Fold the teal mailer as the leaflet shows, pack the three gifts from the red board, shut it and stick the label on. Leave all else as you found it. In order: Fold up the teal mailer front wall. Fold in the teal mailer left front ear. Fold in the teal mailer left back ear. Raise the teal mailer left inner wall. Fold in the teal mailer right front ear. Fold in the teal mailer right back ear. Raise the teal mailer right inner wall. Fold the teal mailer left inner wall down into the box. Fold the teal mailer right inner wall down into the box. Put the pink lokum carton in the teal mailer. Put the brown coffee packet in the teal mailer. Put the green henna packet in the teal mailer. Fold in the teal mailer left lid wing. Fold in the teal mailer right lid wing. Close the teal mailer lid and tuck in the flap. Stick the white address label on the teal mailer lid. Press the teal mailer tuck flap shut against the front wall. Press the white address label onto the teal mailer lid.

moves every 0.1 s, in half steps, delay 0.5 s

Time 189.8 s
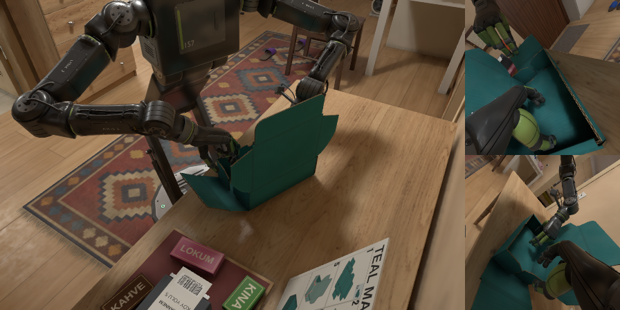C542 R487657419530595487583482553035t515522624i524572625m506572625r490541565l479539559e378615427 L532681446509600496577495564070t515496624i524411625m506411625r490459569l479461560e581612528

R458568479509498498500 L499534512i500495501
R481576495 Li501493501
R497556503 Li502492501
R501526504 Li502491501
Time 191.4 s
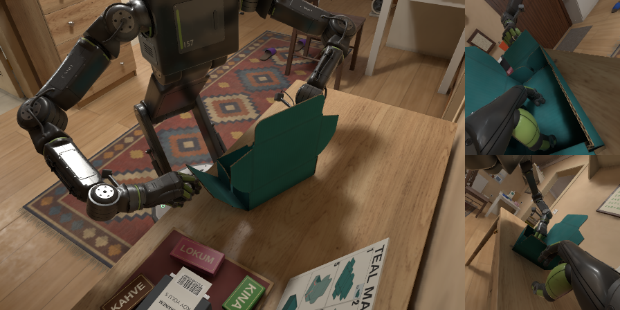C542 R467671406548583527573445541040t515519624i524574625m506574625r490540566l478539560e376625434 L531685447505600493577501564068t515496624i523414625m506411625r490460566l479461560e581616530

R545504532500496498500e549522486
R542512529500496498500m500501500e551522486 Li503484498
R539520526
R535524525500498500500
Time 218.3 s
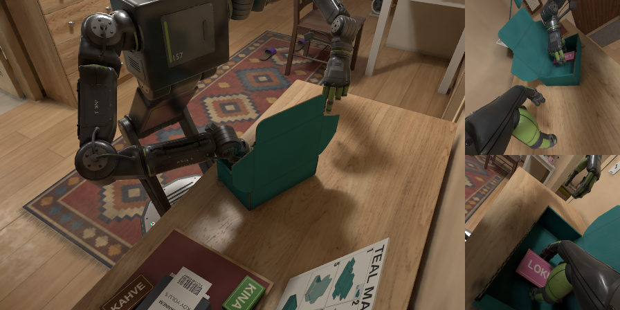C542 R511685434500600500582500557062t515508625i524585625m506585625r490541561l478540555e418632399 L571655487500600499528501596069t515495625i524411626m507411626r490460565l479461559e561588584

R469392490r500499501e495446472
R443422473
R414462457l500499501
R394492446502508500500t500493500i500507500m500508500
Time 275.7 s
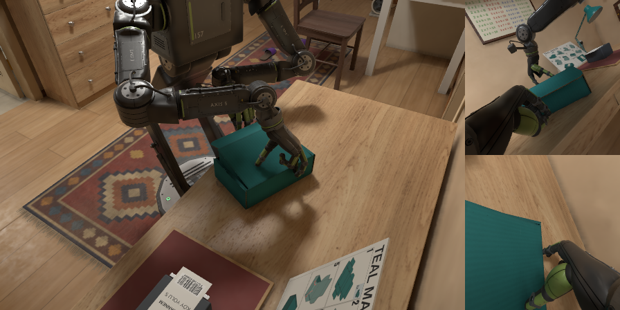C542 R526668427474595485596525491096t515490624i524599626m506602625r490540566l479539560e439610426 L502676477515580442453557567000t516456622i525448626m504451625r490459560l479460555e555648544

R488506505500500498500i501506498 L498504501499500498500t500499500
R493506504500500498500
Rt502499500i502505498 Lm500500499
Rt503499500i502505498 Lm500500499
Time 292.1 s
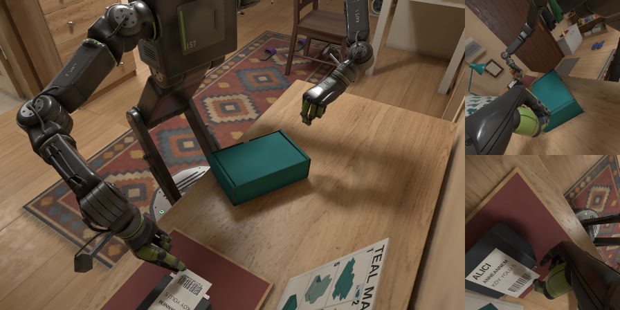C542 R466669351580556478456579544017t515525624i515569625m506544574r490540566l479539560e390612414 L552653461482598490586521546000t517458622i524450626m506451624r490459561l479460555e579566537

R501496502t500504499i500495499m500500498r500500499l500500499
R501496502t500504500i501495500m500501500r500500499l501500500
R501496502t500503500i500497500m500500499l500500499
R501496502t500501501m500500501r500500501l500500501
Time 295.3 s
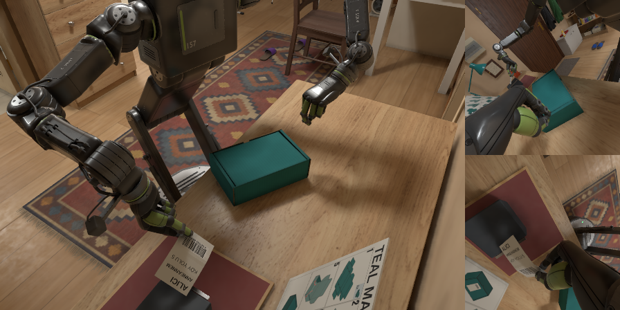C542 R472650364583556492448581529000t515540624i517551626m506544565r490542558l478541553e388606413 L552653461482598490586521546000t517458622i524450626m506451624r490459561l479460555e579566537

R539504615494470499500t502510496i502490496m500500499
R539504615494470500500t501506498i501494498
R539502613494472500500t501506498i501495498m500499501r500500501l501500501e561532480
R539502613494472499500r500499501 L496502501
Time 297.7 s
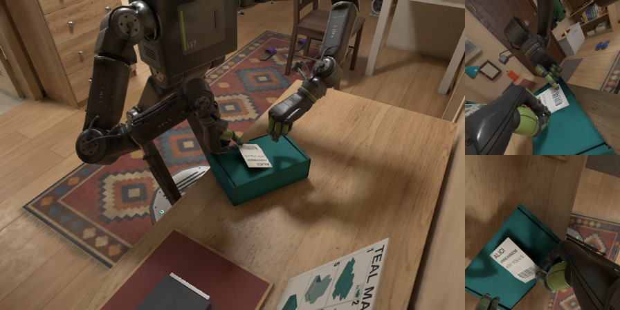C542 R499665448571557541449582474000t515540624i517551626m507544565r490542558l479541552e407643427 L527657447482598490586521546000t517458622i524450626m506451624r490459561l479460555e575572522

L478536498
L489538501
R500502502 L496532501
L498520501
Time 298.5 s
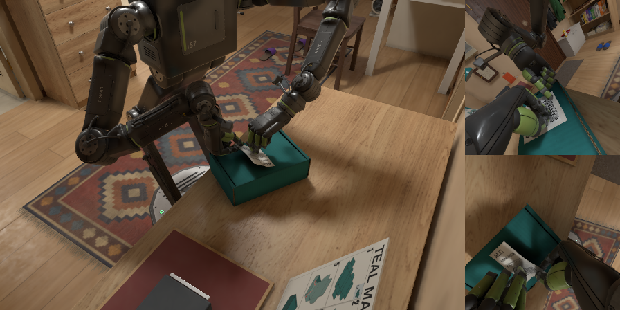C542 R499665447567557548451582470000t516540624i517552626m507544565r490542558l479541552e408642426 L513667444480597489586522546000t517458622i524450626m506451624r490459561l479460555e571579513

Lr500499497l500499498
Rt501504499i500496499 Li495513494
R501500504t500501500i500499500 Lt504475487r500499497l500499498
Rt500498500i500502500 Li495513493
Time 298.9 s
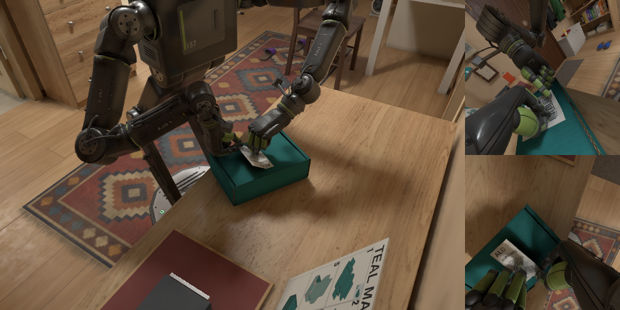C542 R499665447567557548451582470000t516540624i517552626m507544565r490542558l479541552e408642426 L513667444480597489586523546000t516458622i523451625m506452624r490459561l479460555e571580513

R500500506t500497500i500504500 Li495514493l500500499
R500500506t500494500i499509500m500500501r500500501l500500501 L498506501500500500500l500500499
R500498506t500483500i498522500m500499505r500500503l500500503 Lt503477486i496514493m499509494
R499498506t500486500i498523497m500500506r500500504l500499503 Lt502485492i497509496m499505497r500499498l500499498
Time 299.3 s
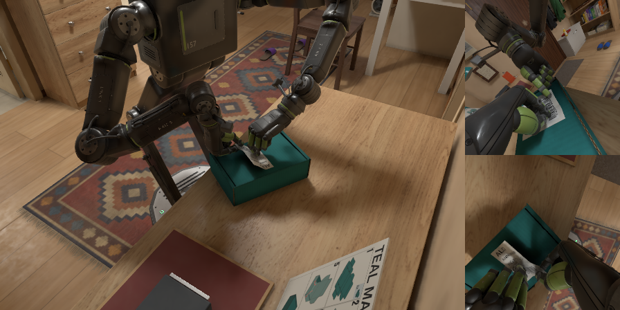C542 R499665447567557547451582470000t516540624i517552626m507544565r490542558l479541552e408642426 L513668444480597489586523546000t516453621i524452625m505455622r490458558l478459553e572580513

R488496507t500492500i499521496m500500502r500500504 Lt500493496i498505498m499501500
R477494509i499513497m500500502r500500502l501498503 Lt499502500i499501500m500498502r500499498l500499498
R471496509i498510499m500500504r500500502 L499506504t499506501i500500501m502496502r499500500l501500500
R469496509i498506500r500500502l501499502 Lm501496502r500501502l501501502
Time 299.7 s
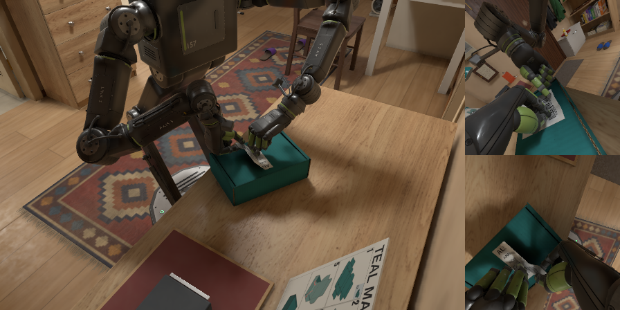C542 R500664447567557547451582470000t515535624i516555626m507544565r490542559l479541553e409642426 L513668444480597489586523546000t516452621i524451625m505455622r490457556l478458551e572580513

R471496509i498503501l500500502 Lt498504501r500502504l501502504
R466490506500498502500i499499502r500499501 Lt498502501i499502499m500497502r500502504l501502504
R445472498500492502500i499496502m500500501r500499501 Lt500489496i497508497m500503499r500501503
R425454485500486500500i500493502l500501501 Lt502478489i495514493m499508495r500500501
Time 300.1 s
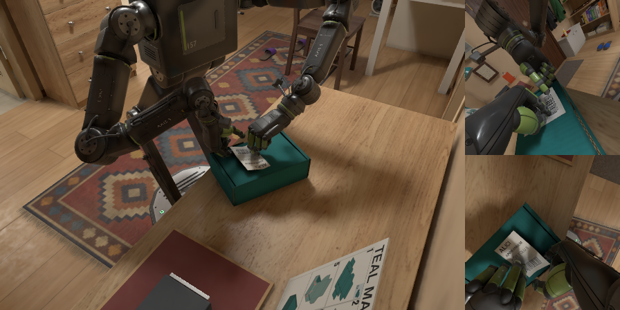C542 R498663449567557548452582470021t515524624i516576622m507543570r490542563l479539557e407642426 L513668444480597489586523546000t516452621i525448626m504454623r490456554l478457549e572581513

R418452473500482500500i501492501r500499501 Lt503475487i495515493m499510494r500499499l500499499
R421456463500482500500 Li494513493r500499498l500499498
R421458455500482500500i501496500 Lt502475486i495514493r500499498
R420460451500484500500 Lt502474486i499519491r500499498
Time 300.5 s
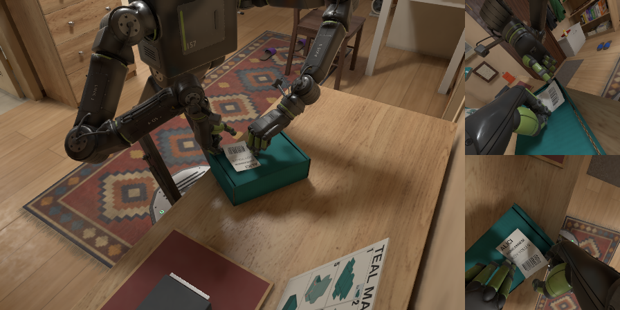C542 R491661450566557548451582470022t515524624i514579624m507544574r490541565l479538559e402640425 L513668444480597489586523546000t516454621i525450626m505454623r490458558l478459553e571581513

R414462449500484502500e425376512 Lt503473486i501520491m499507495l500500499
R420466457498484501500i500499500e443354514
R450480477498490501500e478420507 Lm499508495
Re505510497 Li496518491
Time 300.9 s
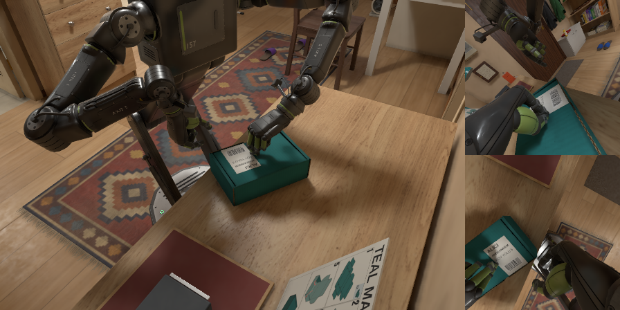C542 R473650443560557556456582464018t515524624i515571625m507544574r490540566l479539560e384625423 L512668444480597489586523546000t517454622i519447626m506457622r490457558l478459552e571581513

Ll500499500
R487502503
R491504502494496500500t500492500i500508500 L502502507
R512510503480482499500t500485500i500515500 L513486514
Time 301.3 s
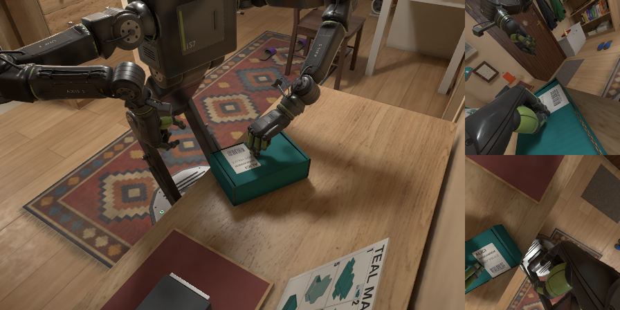C542 R459642433552558563459581459018t515524625i515570625m507544574r490540566l479539560e366592426 L512668443480597489586523546000t515451621i523448626m505456622r490457556l478459551e572581513

R536514505467466500500 L525474517t502483490i495515493m500506496r499499498l500500499
R550514507460458504500 L538478520t500491495i497510496m500502499l500499498
R554514506455456505500e619588448 L549490525t499500499i499506498m500495503r500499498
R552516507453456505500e604528450 L555498526t498508502i501503500m500491506r500499498
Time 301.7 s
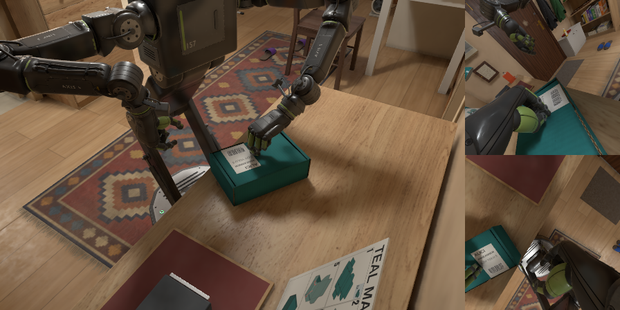C542 R458642433551558563459581458018t515524625i515570625m507544574r490540566l479539560e366586427 L513668443480597489586523546000t516449621i524449626m505457622r490457556l478458551e572581513

R547516508455454505500e592504455 L553500526r500501501l501501502
R547516510456454503500e589496461 L545510524t497507501i499502499m500492505r500502503l501502503
R547518510456456503500e587498468 L534520519r500502505l501502504
R545522509455456505500e585498474 L517530513
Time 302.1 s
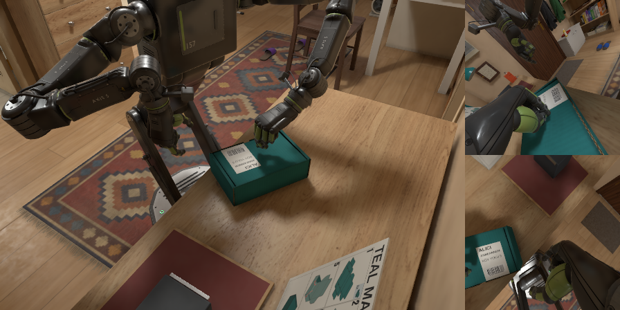C542 R466645433535573559473568431039t515510625i515584625m507544574r490540566l479539560e378613421 L519664447480597489586523546000t516449620i525448626m505460619r489456555l477457550e574578517

R545524511455454505500e581506483 L505530505i499502500r500501503l501501502
R538528514455456505500e568516493 L500522502
R535536517458458504500e556522498 Ll501500501
R533550517468466502500
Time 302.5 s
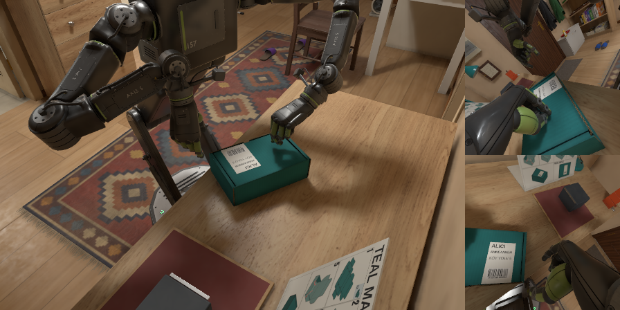C542 R476649433515591540500540408040t515509624i515584625m507544574r490540566l479539560e396614412 L530665451480597489586523546000t517452620i526448626m505458621r490458556l478458551e578578525

R529558516479478503500 Li500501500
R516540510487488501500 Lm499492504
R505516505 L497514503t497505501i500500499
hold
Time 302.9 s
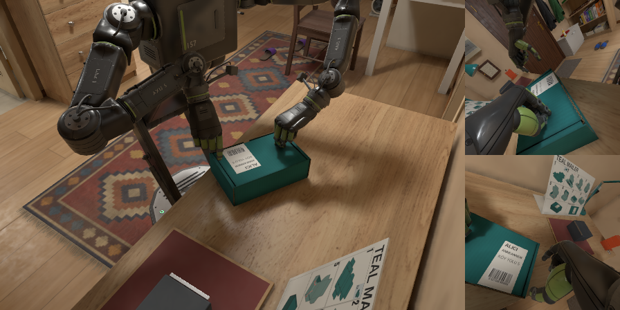C542 R484655434503599511531509405040t515509624i515584625m507544574r490540566l479539560e412616409 L532668452479597489586523546000t516453620i526448626m505458621r490459560l479460554e578581526

hold
R498510501 Lt497504501i500499501m499492505
R500520502 Lt499493497i498505499m499497502l500500501
R500524502 Lt501481491i496511495m499502499l500500499
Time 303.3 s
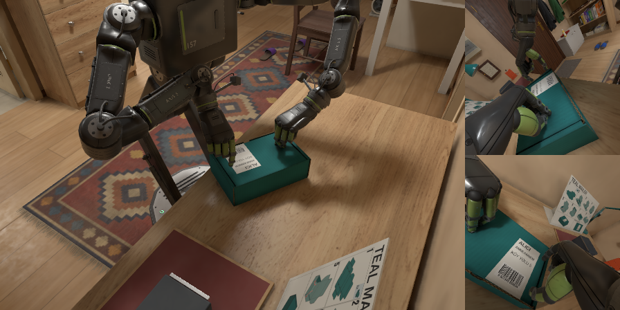C542 R489664436501600497545497411040t515509624i515584625m507544574r490540566l479539560e419622410 L532668452479597489586524546000t516453620i526449626m505458621r490459560l479459554e578582526

R500522502 Lt502476488i495515493m499506496r500499498
R504514501 Li494514493r500499497l500499498
R510510502t500501500 Lt502487493l500499498
R514510503 Lt500489494r500499498l500499498
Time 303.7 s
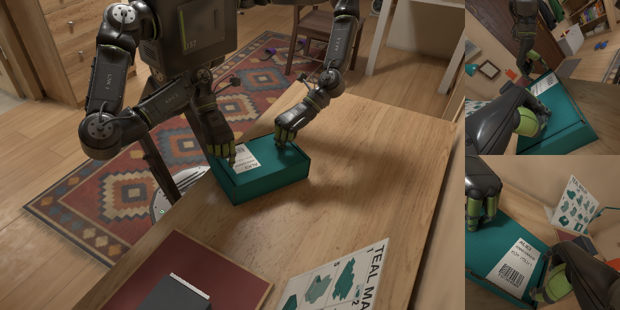C542 R489665436501600497545497411040t515509624i515584625m507544574r490540566l479539560e419622411 L532668452479597489586523546000t516454620i526449626m505458621r490459560l479459554e578582526

R516508504 Lm499503498r500499498
R517508504t504504500 Lt498495498i495508496m499500499r500499498l500499498
R517508504 Lt497503502i496504497m499496501r500499498
R514508503t505505500 Lt497511506i499499500m499493503r500499498l500499498
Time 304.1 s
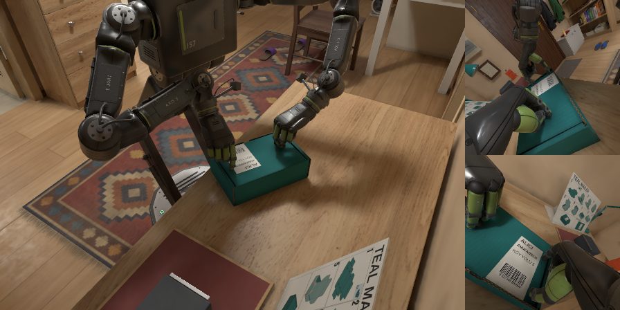C542 R490668435501600498544497410041t514508624i515584625m507544574r490540566l479539560e418623411 L531668451479597489586523546000t519441616i527452624m505460620r490458558l478459553e578582526

Rt505504501 Lt498516508i501495502m500491505l500500499
Rt505504501i502501500 Li501495501r500501501l501501502
Rt505504501i503501500 Li501496501m500492504r500502503l501502503
Rt506504501 Lt497514505i502496501r500502504l501502504
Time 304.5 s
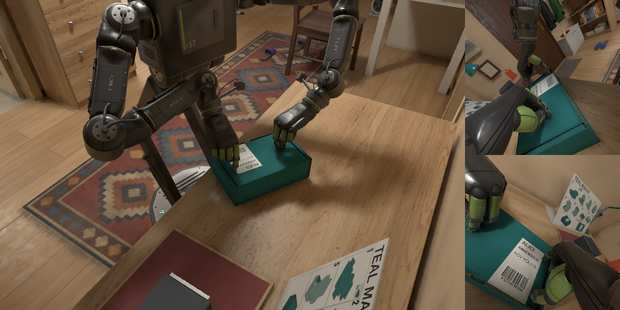C542 R492668435501600497544497410042t512507624i514584625m507544574r490540566l479539560e421624411 L531668452479597489586523546000t516441616i525454623m505459619r490457556l478458551e578582526

R502506507i504501501 Li502497502r500501503
R504504507 Lt496514505i502497503r500500502
R509504506t506504500 Li503496503r500500502l500500501
R515504506t502503500i501496500 Lt495514505m499492504
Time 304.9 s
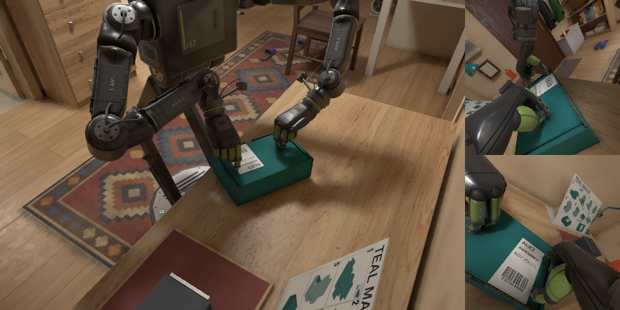C542 R493668435501600497544497410040t513509624i513584625m507544574r490540566l479539560e422624412 L532668452480597489586523546000t516443618i524453622m505457620r490457555l478458551e578582526

R519504505t501508499i501491499m500500497r500500498l500500498 Lt495514504
R519504507t502513499i502485499r500500497l501500497 Li503495503m499492504
Rt503513499i503488499m500500497 Lt495513504
Rt504508500i503494500m500500497r500500497l501501497 Li504494503
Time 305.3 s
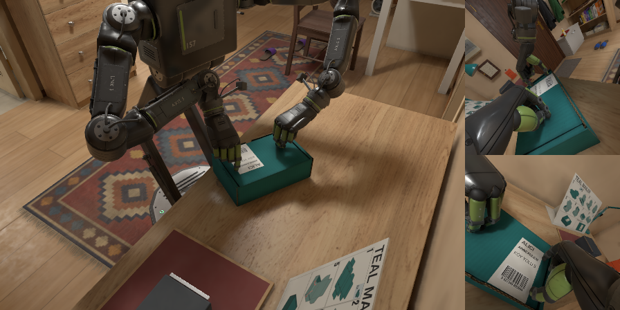C542 R493667435500600498544498410040t515510625i514585626m507544574r490540566l479539560e422624411 L532668452480597489586523546000t516443618i524454623m505457620r490458559l478460554e578582526

R508504508t504503500i502497500m500500497r500500497 L495514505t494512504
Rt504501500i502499500m500500497l500500498 Li505493503
R508500510t504505500i502493500m500500497r500501498l500500498 L495510505t494512504m498491505l501500501
R509484515t504510499i503488499e514488495 L495492505500500498500t493523506i507483505m499480508r500501501
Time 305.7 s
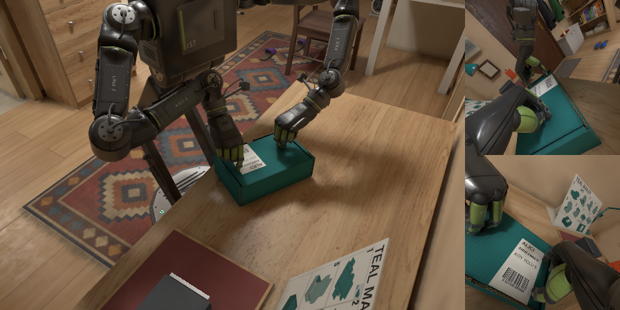C542 R495668435500600497544497410035t511512624i513580625m507544572r490540564l479539558e424624412 L532668452480597489586523546000t515445618i524456623m505458619r490458560l478460554e578582526

R509470523t504514499i503484498m500501498r500501498l500501498e524486494 L494472500503498495500t493538506i507463504m498461509r500500502l500500502
R509472537493500494500t502514498i502486498m500501497r499501498e541498502 L490462483501498494500t492549505i504455501m498447506
R511486552485500492500t501511498i501490498r499501498l500501498e562506510 L485470469501498494500t498542500i500467499m500463500r500500502l500500502
R515496562482498489500t500495502i499505502m500499509r500499507l500498507e595458500 L484480459503498495500t502526498i498483498m502479497r500500502
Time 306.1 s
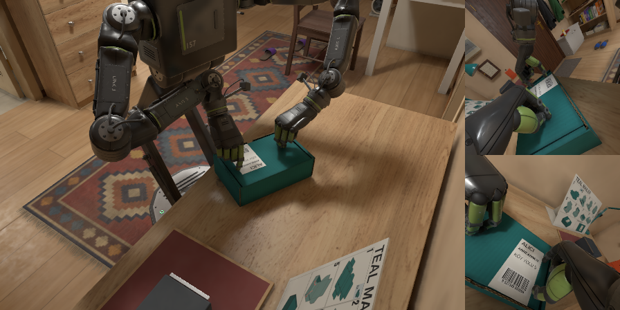C542 R495668435500600497543497410033t511514624i513580625m507544568r490540561l479540555e424624412 L532668452480597489586523546000t515446618i525455624m505458619r490458560l478460554e578581526

R517500562480498489500t500498501i499502501m500499509r500499507l500498506e634386491 L485488455503498495500t503512499i497493499m502493498l500500502
R514500557480498491500t499494502i498507502m500499508r500499507l500499506e661342514 L485492455501498494500t503504500i496496499m502498499r499500502
R510498550475502494500i499503501r500500502e666346555 L487492455501498494500i495497499
R511504546473504491500r500500501e647382587 L485492455503498495500t502500500i496498499l500501501
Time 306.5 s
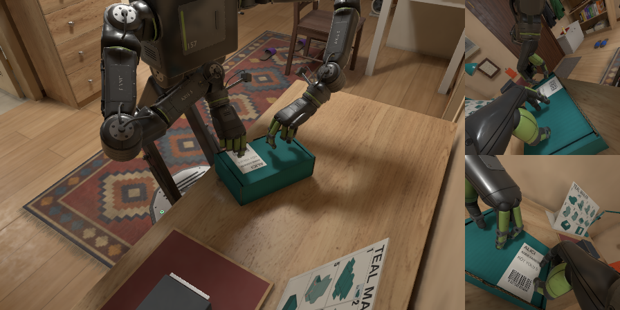C542 R498663440503600494544493410010t516529622i516563623m507545565r490541558l479541553e430624412 L531663449483598490586520547057t509486625i533413628m502414628r490459562l478460556e577576525

R506504526481504493500e578436559 L489494472i497500499r500501501
Re515472514 L492498490t501499500l501501501
Li499502500m501501500
Lt501500501
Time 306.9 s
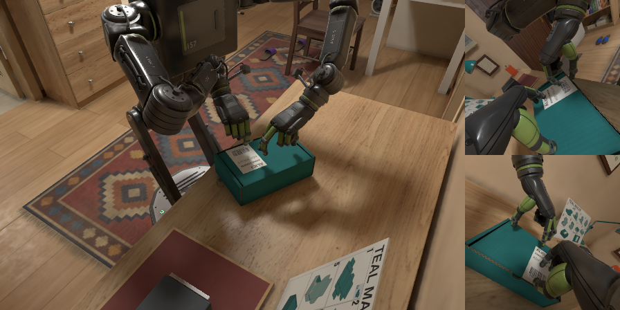C542 R502662452512597481545477414014t515526624i515567625m507543573r490540565l478539559e459606414 L528660439487599493586515549087t512504623i529402627m505402625r490459565l478460558e572572515

hold
Lt501500501i499500500
R497500503500500500500 L497500505t501499500
R502506507495500497500e502488500 L493500494500500498500
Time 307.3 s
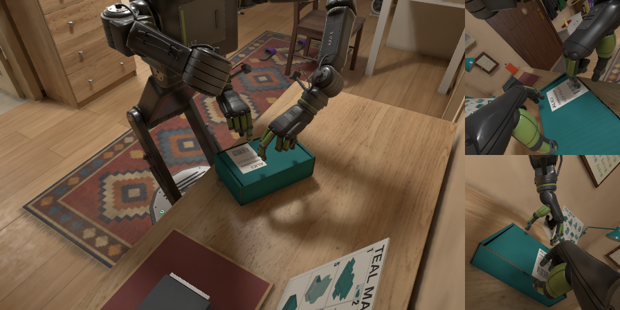C542 R504663457516595472544468416017t515524624i515569626m507543574r490540566l478539559e480592428 L527658434489599494586513549086t513504624i525402626m505402625r490460566l478461559e567571509

R509516513487500493500e529486532 L489500477501500496500e483532469
R515520514480502491500e547480557 L486498465503500497500e478540463
R517520513478502490500e549480566 L489498464503498497500e477544461
R514512510481502493500e531484547 L487504464501498494500e474548458
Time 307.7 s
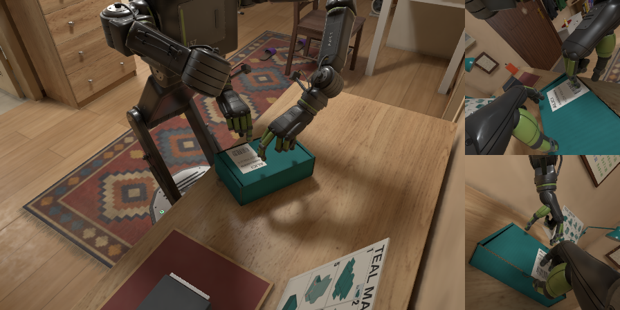C542 R504663456515595472544468416017t515524624i515569626m507543574r490540566l478539559e480592428 L527659433489599494586513549086t514504624i524403626m506403625r490460566l479461560e567571509

Re509486515 L481512460501498494500e468554455
R496498499 L480518456501498494500e463562451
L481522454504498493500e455562451
L483528463e454564453
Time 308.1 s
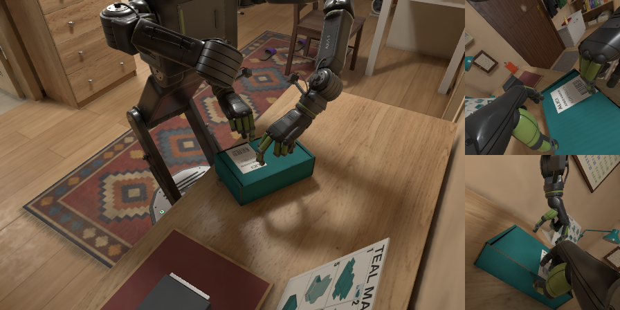C542 R507667459520591464542459419017t515524624i515569626m507543574r490540566l478539559e487591437 L526658428491599495586511550085t515503624i524403626m506403625r490460566l479461560e565573506

Re491488485 L482534473501500494500e455564459
L486540490501498494500e466566471
L486544507502498492500e479560486
L490532514
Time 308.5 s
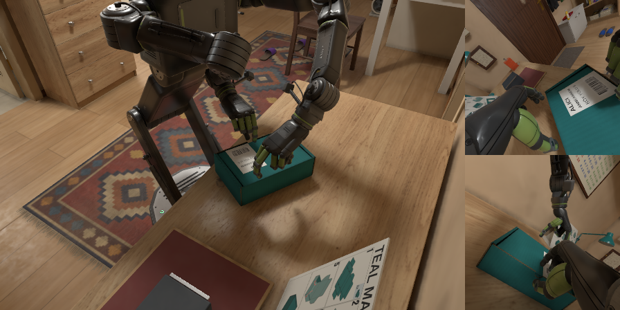C542 R509668459521589459541454421017t515524624i515569626m507543574r490540566l478539559e492591445 L523661418494600497586506551085t515503624i524403626m506403625r490460566l479461560e560579499

L493514511
hold
hold
hold
